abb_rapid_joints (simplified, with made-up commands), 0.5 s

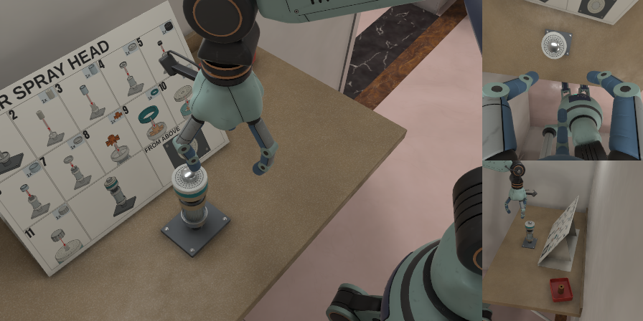R joints -16 -9 110 -3 69 142, 333 92 241, 1 0 -100, -56 -83 -1, 85, tips 0 -50 146, 44 25 147, -44 25 147. Torso joints 214. Base. Camera 105 475 790, 29 -54 -79, -88 -48 0
MoveAbsJ [-16.5,-9.0,110.3,-3.1,68.5,141.6], v10, fine, tool0;
g_MoveTo 85.4;
Set_thumb [0.0,-50.5,146.4];
Set_index [44.2,25.4,146.6];
Set_middle [-44.1,24.9,146.6];
Set_torso [213.6];
Set_base [0.0,0.0,0.0];

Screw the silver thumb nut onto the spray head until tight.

MoveAbsJ [-17.0,-17.7,116.1,-3.3,71.7,125.7], v150, fine, tool0;
g_MoveTo 85.5;
Set_thumb [0.0,-50.1,146.1];
Set_index [44.7,25.6,145.9];
Set_middle [-44.3,25.4,145.9];
Set_base [0.1,0.0,0.0];
